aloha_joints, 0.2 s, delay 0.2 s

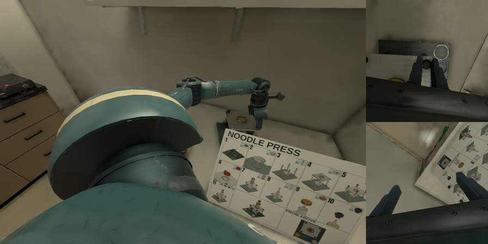R joints 132 27 -115 104 -55 79 -115, 407 -91 360, 0 0 -100, 0 100 0, 110. L joints 67 50 -67 64 -96 71 -28, 602 369 140, 26 -21 -94, -61 -79 1, 16. Torso joints 473. Base. Head 66 42. Camera 63 77 588, 30 69 -66, 92 -40 0
[1.171, 0.869, -1.171, 1.116, -1.672, 1.235, -0.487, 0.15, 2.303, 0.471, -2.009, 1.813, -0.955, 1.387, -2.003, 1.00, 0.473, 0.000, 0.000, 0.000, 1.159, 0.726]

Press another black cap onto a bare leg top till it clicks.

[1.152, 0.863, -1.173, 1.102, -1.673, 1.213, -0.499, 0.00, 2.301, 0.469, -2.009, 1.810, -0.955, 1.387, -2.004, 1.00, 0.473, 0.000, 0.000, 0.000, 1.159, 0.726]
